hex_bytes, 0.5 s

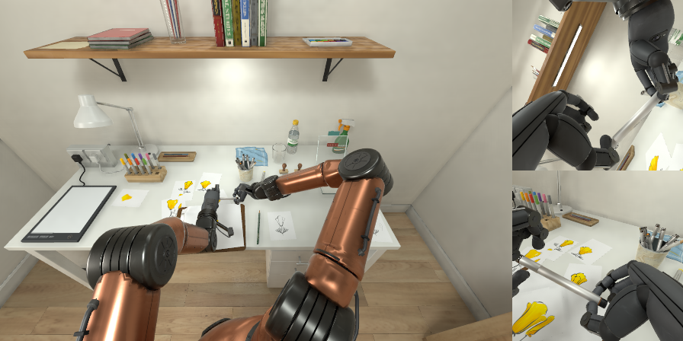R -93 652 528, -65 73 -22, -19 12 97, 2, tips 14 27 90, 16 44 92, 5 38 53, -9 36 47. L -159 602 509, -15 63 76, -15 75 -64, 15, tips 14 -20 90, 14 -59 92, 5 -36 62, -8 -34 56. Camera 769, 0 68 74, 100 0 0

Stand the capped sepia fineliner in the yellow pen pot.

800800800800800800FFF8008008008008008008008008008008008006677CC7607359FA9BBCF1800800800800800800800800800800800800
